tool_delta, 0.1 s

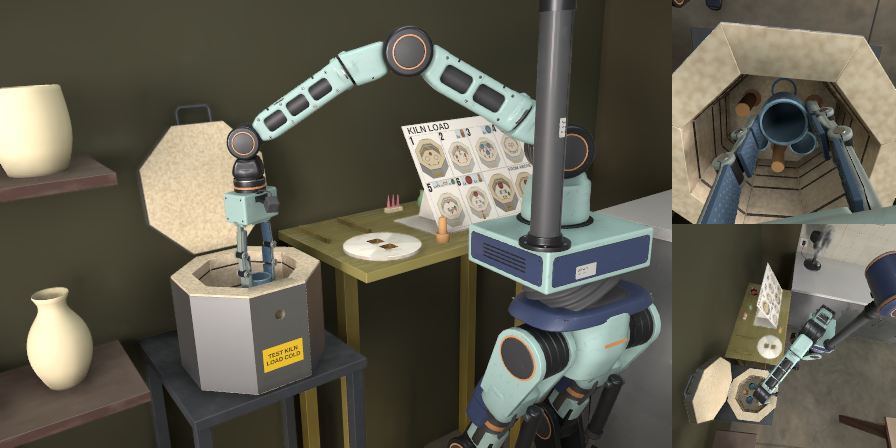R -184 433 1141, 0 100 0, -60 0 -80, 52. Base. Camera 1370, -1 28 96, 100 5 0

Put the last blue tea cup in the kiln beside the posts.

R500500538500500500491 B500500500
